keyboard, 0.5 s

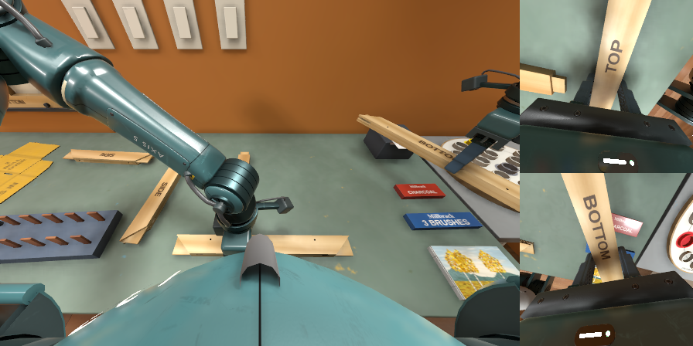R 432 258 271, 1 100 1, 87 -1 49, 42. L -39 399 150, 0 100 -1, -1 -1 -100, 42. Base. Head 0 47. Camera 1217, 0 73 68, 100 0 0

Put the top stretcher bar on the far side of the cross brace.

R> x10 L> a2 r40 w13 x10
